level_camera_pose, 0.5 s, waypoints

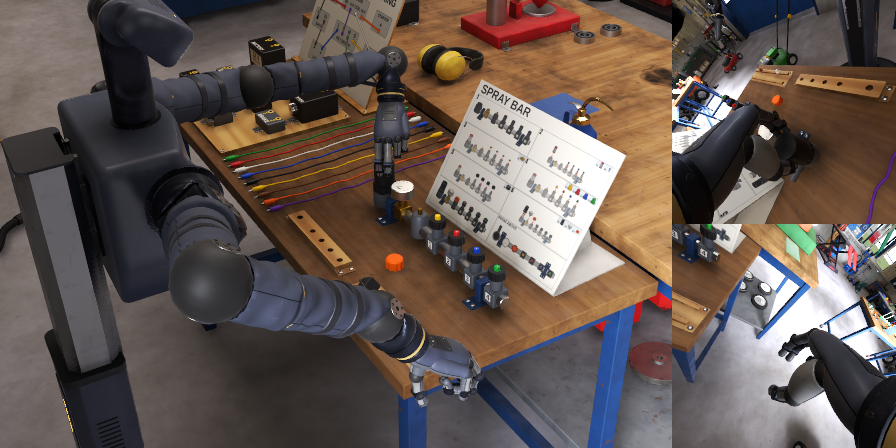R 113 1004 1042, 0 100 1, 96 0 28, 48, tips 15 15 125, 24 78 125, 6 78 126, -10 40 66, -21 39 59. L 57 1011 1767, 0 100 0, 8 0 100, 40, tips 14 -19 125, 24 -74 126, 6 -73 125, -10 -43 56, -22 -42 51. Base. Camera 1985, -3 55 84, 100 5 0
R528751511500600501596500528048t500500500i500500500m500500500r500500500l500500500 L514753692500600500508500600040t500500500i500500500m500500500r500500500l500500500 B500500500

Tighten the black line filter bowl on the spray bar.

Ri500499500 L514753692500600501438499578047t500503500i500496500m500496500r500501501
